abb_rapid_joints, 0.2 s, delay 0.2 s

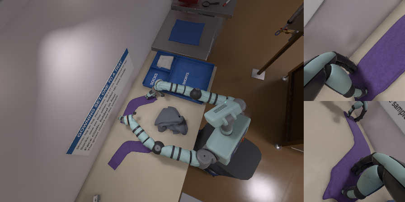R joints 111 10 -35 17 90 -78 -6, 744 52 14, 0 0 -100, 62 79 0, 38, tips 12 14 104, 18 65 105, 3 64 105. L joints 100 52 -61 40 87 -76 51, 797 354 14, 0 0 -100, -96 -28 1, 41, tips 12 -13 105, 17 -66 105, 4 -66 105. Torso joints 98. Base. Camera 316 394 1213, 31 -25 -92, -78 -62 -10
T_ROB_R: MoveAbsJ [111.1,9.6,-34.8,17.0,90.0,-77.5,-5.8], vmax, fine, tool0;
T_ROB_R: g_MoveTo 38.3;
T_ROB_R: Set_thumb [12.3,13.6,104.3];
T_ROB_R: Set_index [17.6,64.6,105.0];
T_ROB_R: Set_middle [3.2,64.4,104.6];
T_ROB_L: MoveAbsJ [100.3,51.7,-61.0,40.0,87.1,-75.6,50.5], vmax, fine, tool0;
T_ROB_L: g_MoveTo 40.5;
T_ROB_L: Set_thumb [12.3,-12.6,104.9];
T_ROB_L: Set_index [17.4,-65.6,105.3];
T_ROB_L: Set_middle [3.8,-65.9,105.0];
Set_torso [97.7];
Set_base [0.0,0.0,0.0];

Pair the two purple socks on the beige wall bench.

T_ROB_R: MoveAbsJ [110.9,9.4,-34.9,16.7,89.8,-77.0,-6.2], vmax, fine, tool0;
T_ROB_R: g_MoveTo 38.5;
T_ROB_R: Set_thumb [12.5,14.0,104.3];
T_ROB_R: Set_index [17.7,64.5,105.0];
T_ROB_R: Set_middle [3.2,64.4,105.5];
T_ROB_L: MoveAbsJ [100.2,51.1,-61.0,39.0,87.0,-75.1,49.9], vmax, fine, tool0;
T_ROB_L: g_MoveTo 39.9;
T_ROB_L: Set_thumb [12.5,-13.5,103.9];
T_ROB_L: Set_index [17.4,-66.2,105.7];
T_ROB_L: Set_middle [2.8,-65.0,105.0];
